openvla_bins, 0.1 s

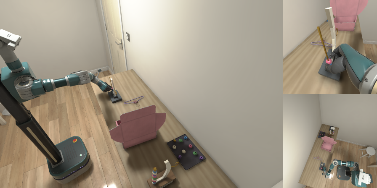R -289 -54 1488, 65 30 69, 47 55 -69, 9, tips 15 30 124, 15 64 125, 7 45 63, -10 43 56, -22 42 51. Base. Camera 1000, -4 -76 -65

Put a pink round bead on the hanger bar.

128 128 128 128 128 128 0 128 125 129 128 130 129 128 128 128 128 128 128 128 128 128 128 128 128
